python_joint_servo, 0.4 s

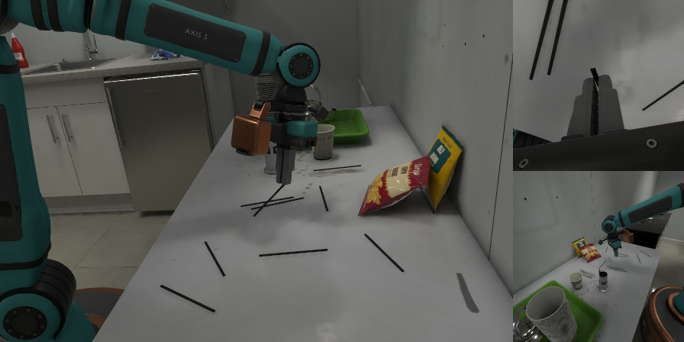R joints -36 3 111 -8 78 145, 524 306 82, -9 -23 -97, 96 -27 -3, 3. Camera 857 -414 431, -44 81 -38, 89 44 -11
arm.servo_j([-0.636, 0.056, 1.930, -0.134, 1.366, 2.522])
arm.gripper.move(0.003)

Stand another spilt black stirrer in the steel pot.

arm.servo_j([-0.632, -0.058, 1.899, 0.093, 1.253, 2.413])
arm.gripper.move(0.000)
